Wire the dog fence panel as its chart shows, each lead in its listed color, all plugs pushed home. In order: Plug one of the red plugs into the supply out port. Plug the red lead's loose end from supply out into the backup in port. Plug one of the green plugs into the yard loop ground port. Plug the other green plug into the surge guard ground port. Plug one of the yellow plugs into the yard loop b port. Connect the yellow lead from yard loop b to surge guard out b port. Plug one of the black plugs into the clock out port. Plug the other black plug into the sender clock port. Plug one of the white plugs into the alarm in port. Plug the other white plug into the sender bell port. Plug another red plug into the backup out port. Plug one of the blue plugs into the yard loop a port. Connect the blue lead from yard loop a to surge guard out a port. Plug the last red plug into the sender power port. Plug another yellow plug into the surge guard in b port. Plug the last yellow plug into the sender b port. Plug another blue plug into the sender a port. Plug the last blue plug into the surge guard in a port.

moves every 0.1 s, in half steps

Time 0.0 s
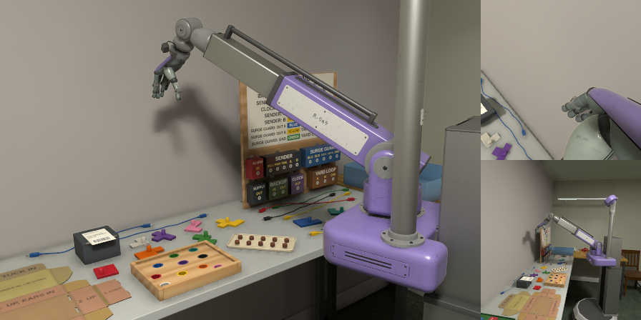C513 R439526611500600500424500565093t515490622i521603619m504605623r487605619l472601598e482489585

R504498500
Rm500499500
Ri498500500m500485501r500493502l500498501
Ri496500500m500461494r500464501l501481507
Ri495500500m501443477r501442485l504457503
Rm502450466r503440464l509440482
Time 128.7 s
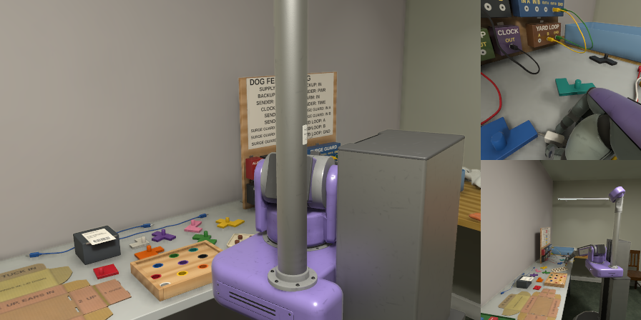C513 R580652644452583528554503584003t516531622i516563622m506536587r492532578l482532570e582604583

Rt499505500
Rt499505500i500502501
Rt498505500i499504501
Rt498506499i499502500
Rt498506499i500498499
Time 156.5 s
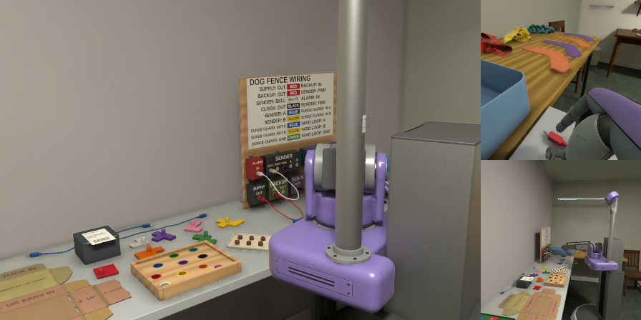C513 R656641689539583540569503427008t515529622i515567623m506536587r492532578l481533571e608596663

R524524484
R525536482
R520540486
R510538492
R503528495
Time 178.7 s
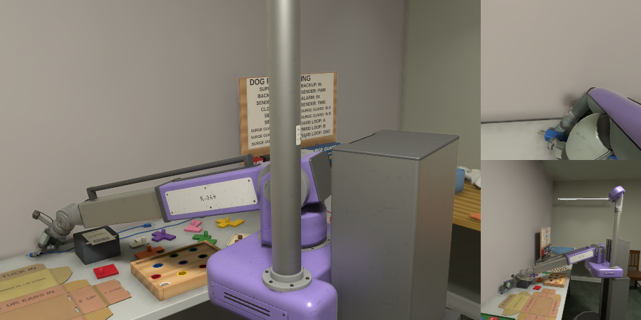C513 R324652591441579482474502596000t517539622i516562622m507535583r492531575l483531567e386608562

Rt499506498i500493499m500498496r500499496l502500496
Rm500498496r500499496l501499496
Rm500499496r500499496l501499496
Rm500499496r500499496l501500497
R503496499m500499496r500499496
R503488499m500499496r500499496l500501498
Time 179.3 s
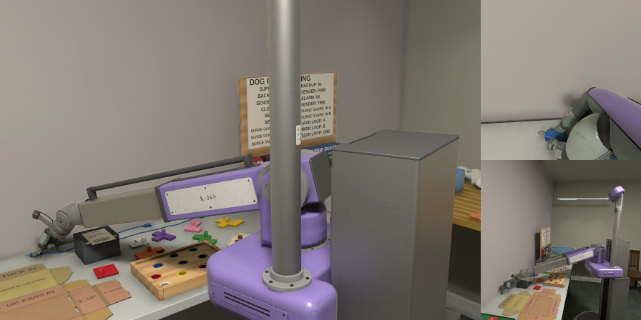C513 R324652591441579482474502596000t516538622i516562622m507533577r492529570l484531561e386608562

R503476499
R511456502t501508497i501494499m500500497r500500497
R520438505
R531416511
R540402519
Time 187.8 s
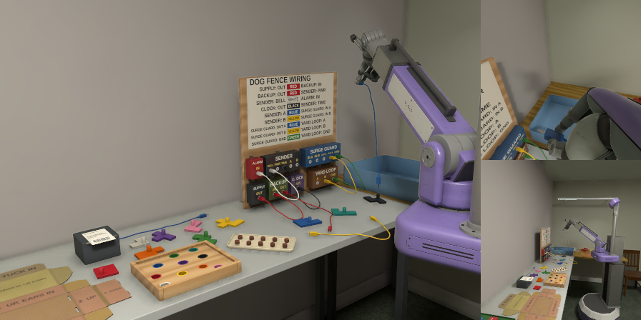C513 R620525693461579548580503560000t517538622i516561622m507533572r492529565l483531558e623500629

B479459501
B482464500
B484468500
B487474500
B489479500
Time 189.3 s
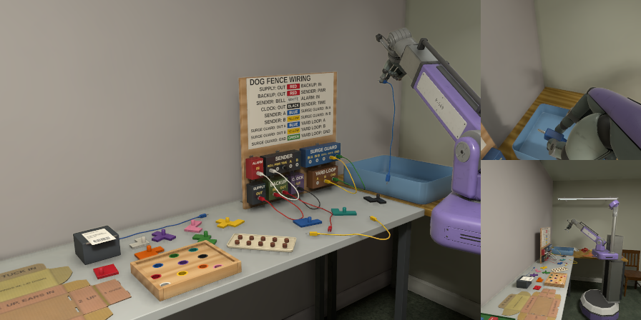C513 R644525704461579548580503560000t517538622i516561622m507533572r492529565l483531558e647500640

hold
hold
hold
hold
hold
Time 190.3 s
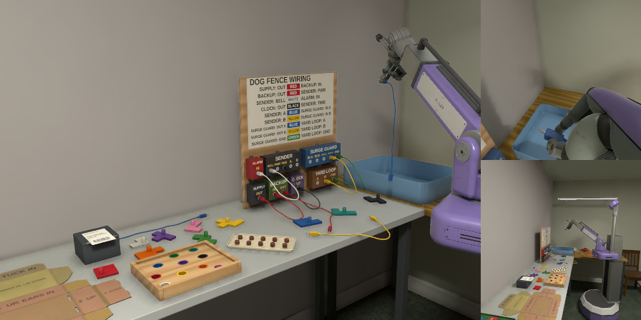C513 R644525704461579548580503560000t517538622i516561622m507533572r492529565l483531558e647500640

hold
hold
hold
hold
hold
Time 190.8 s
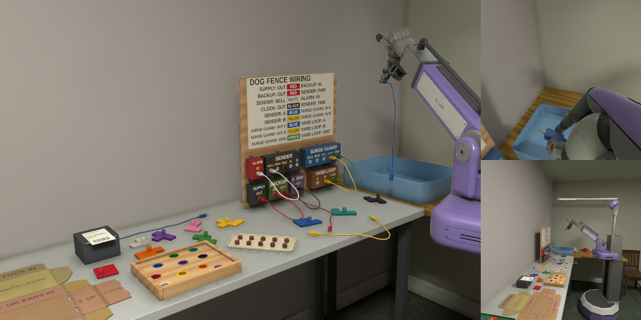C513 R644525704461579548580503560000t517538622i516561622m507533572r492529565l483531558e647500640

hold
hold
Rt500508497l501500501
hold
hold
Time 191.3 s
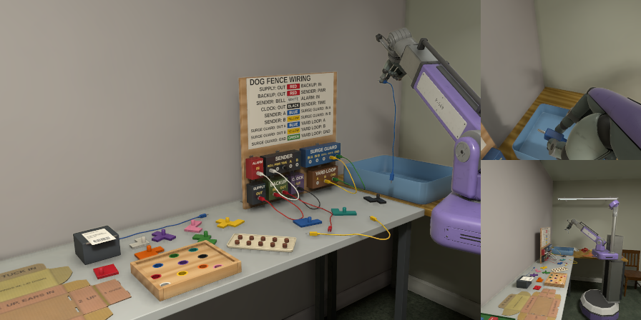C513 R644525704461579548580503560000t517538622i516561622m507533572r492529565l483531558e647500640

hold
hold
hold
hold
hold
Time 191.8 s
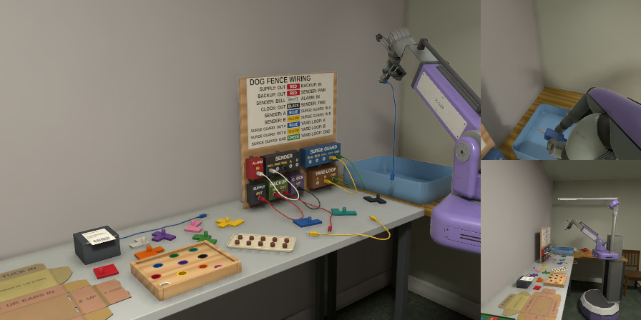C513 R644525704461579548580503560000t517538622i516561622m507533572r492529565l483531558e647500640

hold
hold
hold
hold
hold
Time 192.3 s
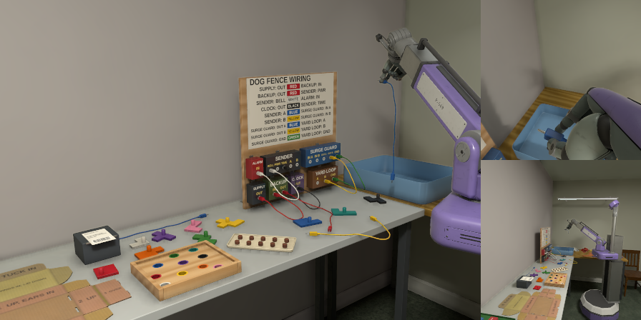C513 R644525704461579548580503560000t517538622i516561622m507533572r492529565l483531558e647500640

hold
hold
hold
R510520492
R520546486
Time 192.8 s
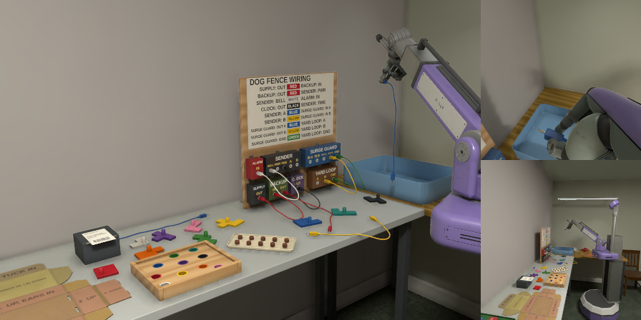C513 R644526703461579548580503560000t517538622i516561622m507533572r492529565l483531558e648501639

R527574481
R526590480
R513600487t500509496
R493604496t500510496i501492498m500500499l501500500
R464596509t500512495i502490497
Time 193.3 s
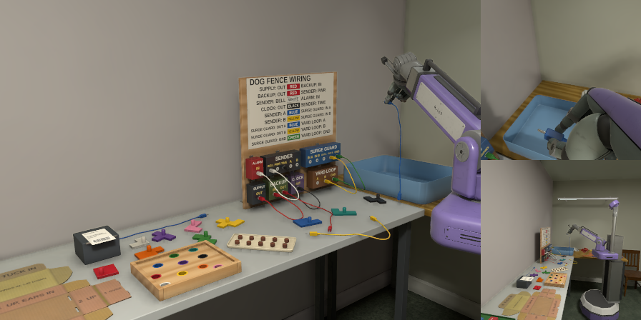C513 R648549700461579548580503560000t517539622i516562622m507533572r492529565l483531558e651521635

R439584517t500513495i502487497m500500498r499500498l501500499
R421570523t501514494i502486496
R413564525t501515493i502484495
R414562527
R416564531
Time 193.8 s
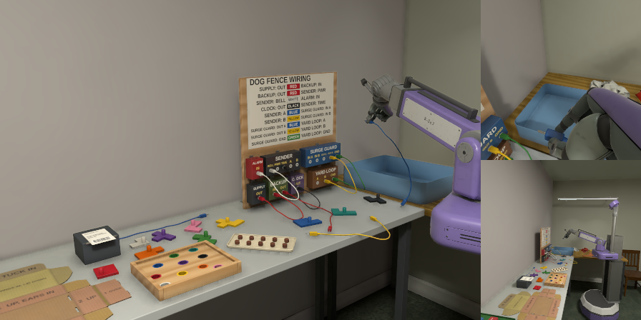C513 R629568706462579548580503560000t516539621i516561622m507533571r492529564l483531557e636536640

R421564534
R424568538
R426570542
R429574544
R435576543
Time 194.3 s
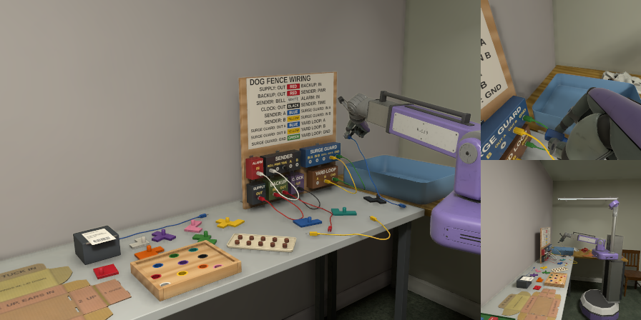C513 R610585716462579548580503560000t516539621i516561622m507533570r492529564l483531557e619550650

R441580539
R448586536
R453590535
R463596531499502502500
R470600526
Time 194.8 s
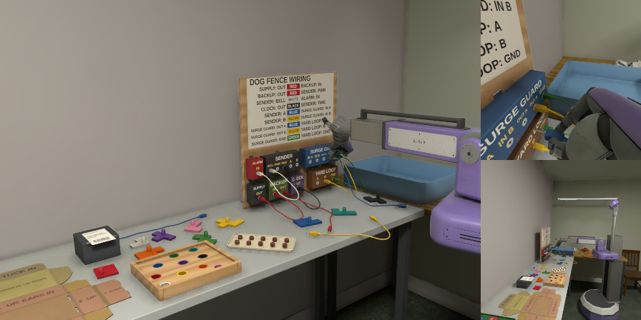C513 R597608726462579548581503559000t516539621i516561622m507533570r492529564l483531557e607569660

R476604521
R481604516
R485596510
R491588504
R495568497
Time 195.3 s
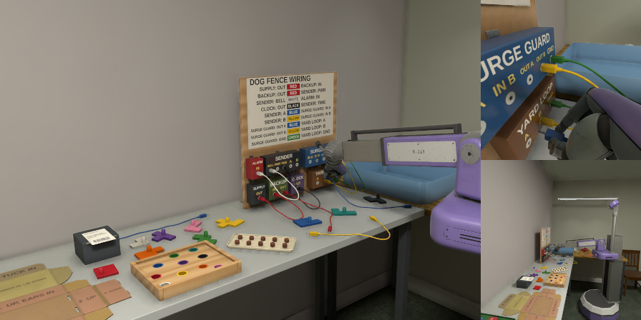C513 R592633730462579548581504559000t516539621i516561622m507533570r492529564l483531557e602590665

R499550495t502513495i502486497m500500499
R500526496t501508497i501491498r500500498
R501510498t501506498i501494499m501500500r500500499l500500501
R501500498m500500501
Rm500500502l501500502
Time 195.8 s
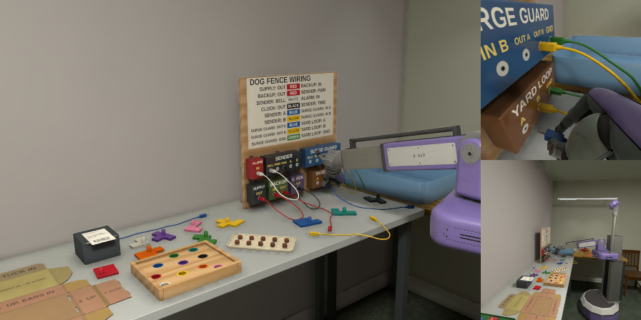C513 R591640729461579548581504559000t517538622i516561622m507533570r492529564l482531557e602596665

hold
hold
hold
R503496499
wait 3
R498498503
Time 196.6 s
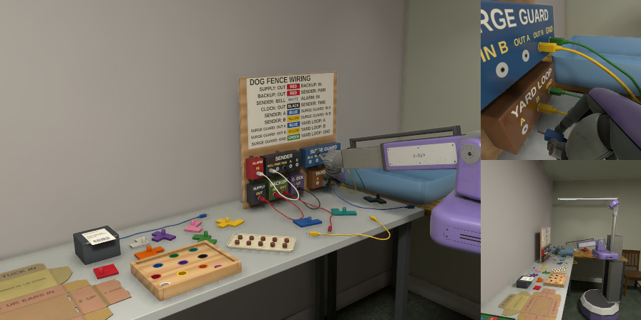C513 R591640729461579548581504559000t517538622i516561622m507533572r492529564l483531558e602596665

R492500509498498499500
R490500513
R491500511499498497500
R492500509
R492498509
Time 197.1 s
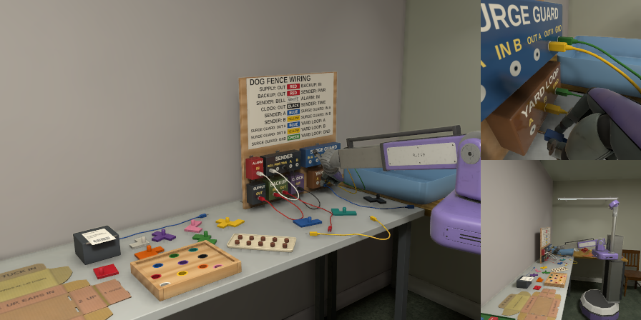C513 R589641732462580547580503560000t517538622i516561622m507533572r492529564l483531558e600596668

R494498510
R495498509
R493498508500502500500
R491498507500506500500
hold
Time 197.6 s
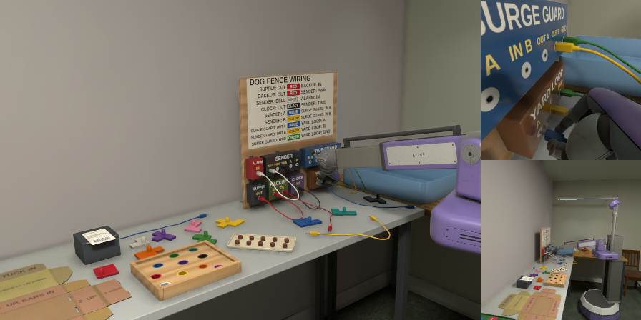C513 R587641734463580548581503558000t517538622i516561622m507533572r492529564l483531558e597596670

hold
Rt502509497i501493498
Rt502507498i501494499
hold
Rt502510496i502489497
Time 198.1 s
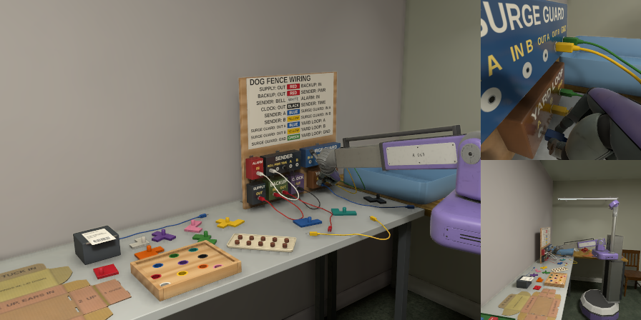C513 R587641734463580548582503558000t517538622i516562622m507533572r492529564l483531558e597596670

R501498503t502516493i502483495
R500498504500502500500t503520491i503479494m500500499l501500500
R497498505500504500500t503517493i503483495m500500498
R494498506500506500500t503520491i503480493
R490498505500508500500t504524488i504478492
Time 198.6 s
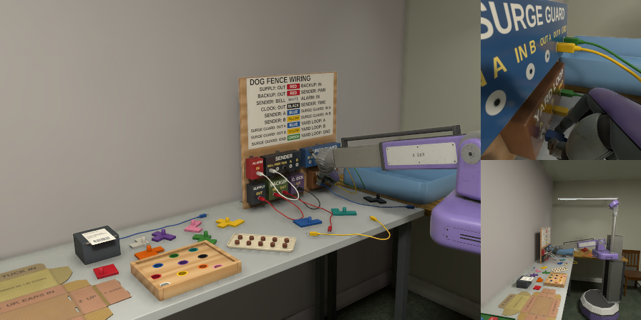C513 R586640735465580549583503555000t516539622i516561622m507533570r492529564l483531557e595596671

R487498506500508500500t504526486i505474490
R486500508500508500500t505528485i506471488
R484500511499508502500t505528485i506469487
R482500510499508502500i506468486l501500500
R479502511502506501500i506468487
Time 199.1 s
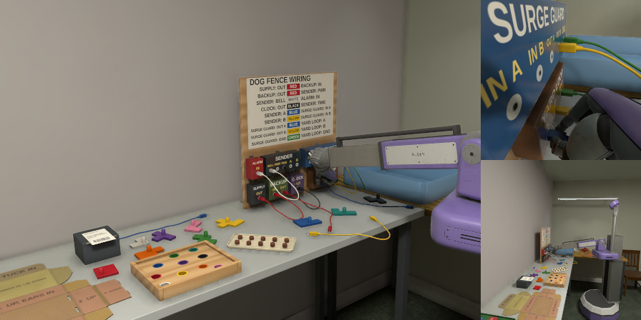C513 R585640736469580551587503549000t514542620i516563622m507533570r492529564l483531557e590596674

R478502513502504501500
R478502513t508524487
Rt507525486
hold
hold
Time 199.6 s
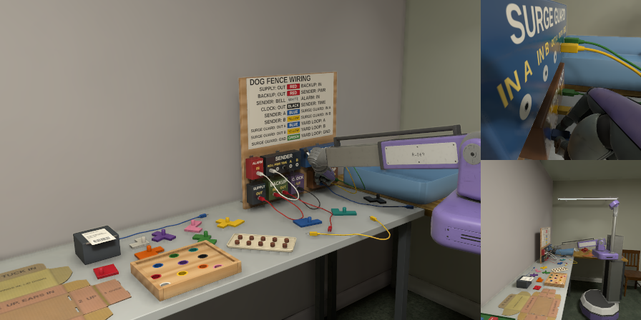C513 R584640737470580552588503547000t510545619i515565623m507533570r492529564l483531557e588596675

hold
R493502503t507518491i505473491
R499502497t502506497i501490498l501500500
R501502498500498500500t500499500i501500500r500500501l500500501
R501500498i500499500r500500501l500500501
R501500498t500499500i500499500r500500499l501500500
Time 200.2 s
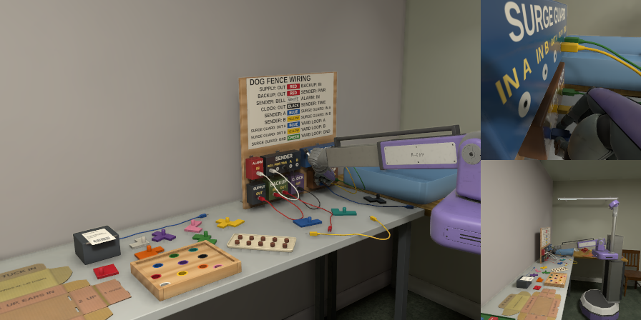C513 R584640737469580551588503548000t510543619i515568623m507533570r492529565l483530558e589596674

R502496497t500499500i500499500r500500499l500500499
R504488493t500497500i500501500
R507478488t500496500i500503500
R512458484497498498500t500497500
R519442481491496495500t501497501i500501500m500500502r500500501l501500502
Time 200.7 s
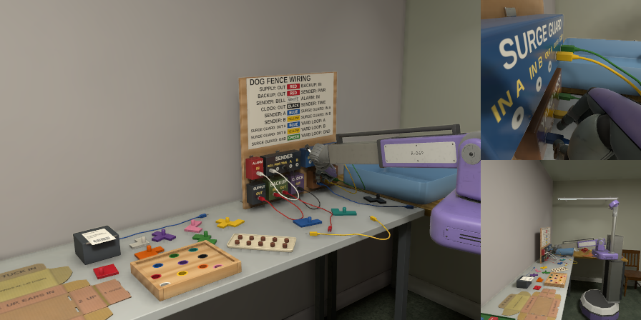C513 R585635734470581550587503548000t510539619i515571623m507533570r493529564l482530557e590592672

R528432477483490490500t503492502i500499500m500500506r499500503l500501505
R537430473474484485500t504492502i500498500m500500509r499501509l500500505
R547434468470480480500t503493502i500497500m499502508r499501508l500501509
R554444465470480480500t502496501i500497500m500501505r500501504l500501505
R558454462471480478500i500497500m500501503r500502504l500502507
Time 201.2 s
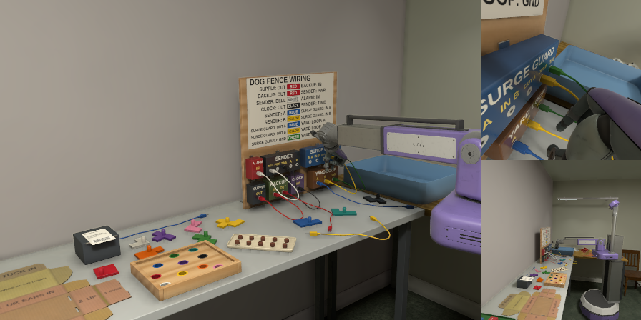C513 R596620726477594526580503560005t514530622i515567623m507534580r492530574l482531565e598574671

R560462462471482478500m500501503r500501503l500501505
R564470459472482476500m499502506r499501503
R567478458473480475500r500500502
R570484458474480473500r500500501
R570492458474480473500m500501501
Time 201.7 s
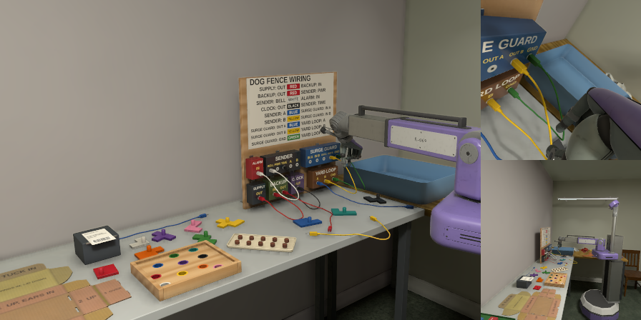C513 R613614715496600501569502572006t515530622i515566623m506536586r492531578l482532570e608564669

R569498460474482473500
R569504460475482471500
R567508458478482471500
R567512458478480471500
R567516458479482469500
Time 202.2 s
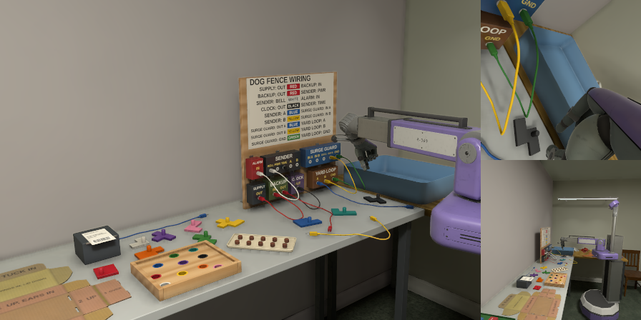C513 R631616704521596483557502582006t515530622i515566623m506536586r492531578l482532570e616565665

R566520460481482470500
R564526459482482468500
R564530459482480468500
R561532460483480466500
R561538460485480467500
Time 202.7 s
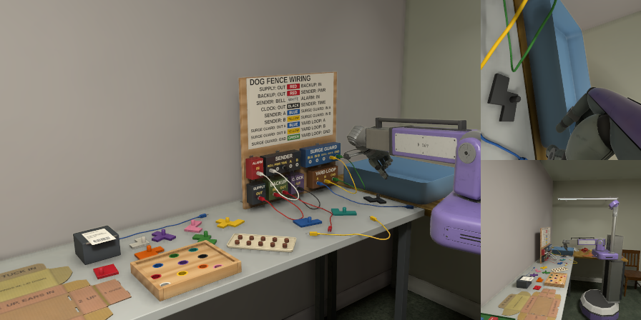C513 R648623694550583475543501590006t515530622i515566623m506536586r492531578l482532570e622575658

R560544462486482466500
R558548462487482467500
R557554464491484472500
R554560465493488480500
R543556472496494488500
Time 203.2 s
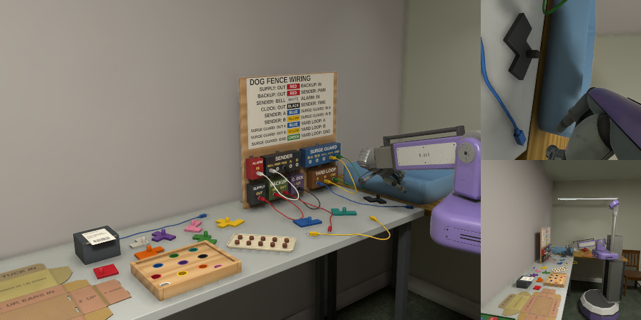C513 R663636685571566476531501595006t515530622i515566623m506536586r492531578l482532570e629592648

R527544481
R515526490
hold
hold
hold
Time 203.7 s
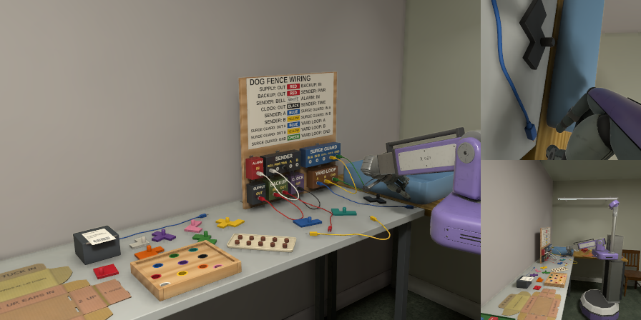C513 R665641683572565476531501595006t515530622i515566623m506536586r492531578l482532570e631598645

R506514501
R512532503500502500500
R514544504
R510546503
R504538500
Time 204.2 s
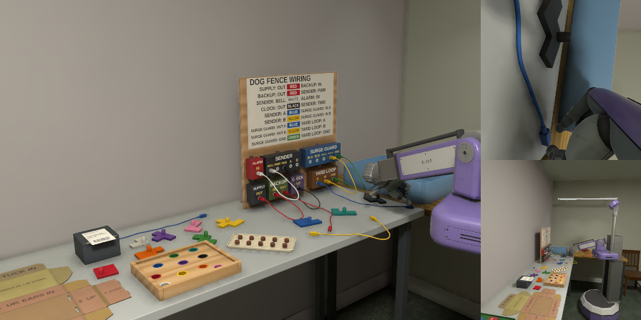C513 R668650684572565476532501595006t515530622i515566623m506536586r492531578l482532570e633604647

R501528498
hold
R500504500
hold
Rt500503500i500496499
Rt500504500i500495499
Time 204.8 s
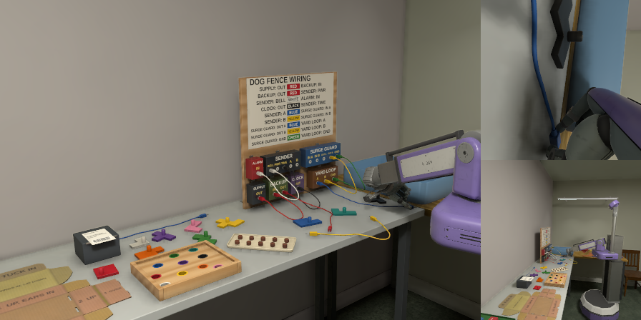C513 R668652684572565476532501595005t515530622i515565623m506536586r492531578l482532570e633607647

Ri500498500
Rt500504500i500502500
Rt500504500i500501500
Ri500498499
Rt500503500i500498500
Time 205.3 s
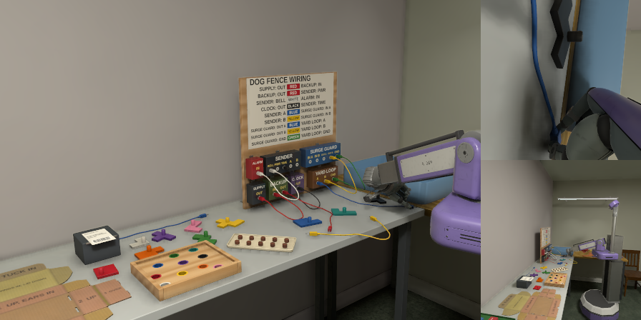C513 R668652684572565476531501595000t515536622i516563622m506536587r492531578l482532570e633607647

Rt500501500i499504500
Rt501505498i500501500m500500499r500500499
Rt501513495i501492498m500498496r500499496l501500497
Rt502516493i502484496l502499496
Rt501514495m501498496r500499496
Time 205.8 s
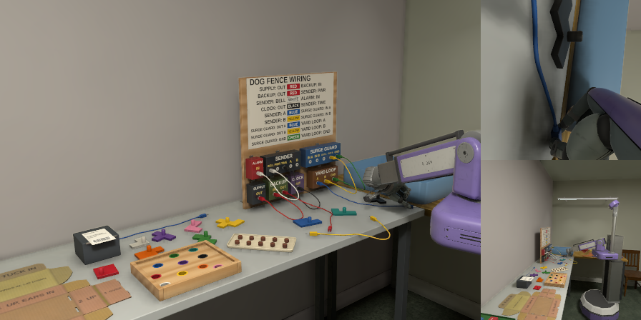C513 R668652684572565476531501595000t515540620i516563622m506535584r492531575l482532567e633607647

Rm501498496r500499496l502499496
Rm500498496r500499496l501499496
Rt502514494m500498496r500499496l501499496
Ri502487497m500499496r500499496l501500496
Rm500499496r500499496
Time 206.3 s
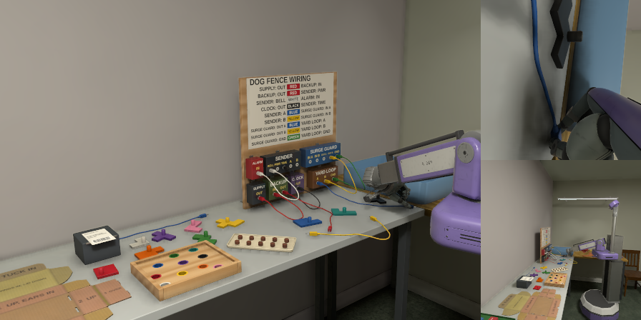C513 R668652684572565476531501595000t515540621i516563622m506534580r492529570l484530560e633607647

Rm500499496r500499496l500500498
Rm500499496r500499496l500500498
Rm501499496r500500496
R500500500m501499496l500501499
Rm500499496r500500497
Rm500499496r500500497
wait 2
R500490500
